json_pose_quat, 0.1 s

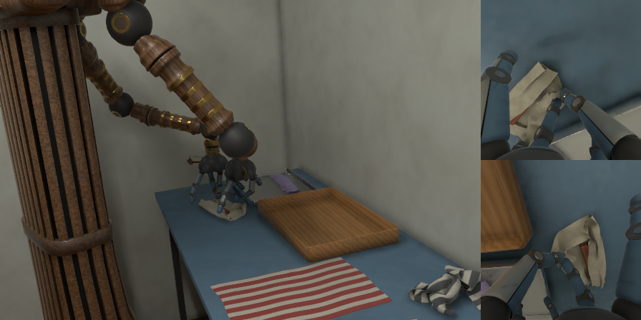R 554 -72 56, 2 13 -99, -30 95 12, 0, tips 0 -4 175, 146 0 157, -1 14 178, -146 0 158. L 563 104 41, 0 1 -100, 20 98 1, 0, tips 0 10 184, 115 0 177, 0 -8 183, -124 0 174. Base. Camera -580 -1548 725, 59 76 -26, 77 -63 -8
{"right": {"position": [0.554, -0.072, 0.056], "rotation": [0.020, -0.150, 0.986, 0.064], "gripper": 0.000, "thumb": [0.000, -0.004, 0.175], "index": [0.146, 0.000, 0.157], "middle": [-0.001, 0.014, 0.178], "ring": [-0.146, 0.000, 0.158]}, "left": {"position": [0.563, 0.104, 0.041], "rotation": [0.001, 0.101, 0.995, 0.003], "gripper": 0.000, "thumb": [0.000, 0.010, 0.184], "index": [0.115, 0.000, 0.177], "middle": [0.000, -0.008, 0.183], "ring": [-0.124, 0.000, 0.174]}, "base": [0.000, 0.000, 0.000]}

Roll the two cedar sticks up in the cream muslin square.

{"right": {"position": [0.554, -0.066, 0.055], "rotation": [0.022, -0.137, 0.988, 0.072], "thumb": [0.000, 0.003, 0.171], "middle": [0.000, 0.006, 0.173]}, "left": {"position": [0.565, 0.111, 0.035], "rotation": [0.001, 0.100, 0.995, 0.003], "thumb": [0.000, -0.009, 0.174], "index": [0.115, 0.000, 0.178], "middle": [0.000, 0.012, 0.172], "ring": [-0.129, 0.000, 0.171]}}
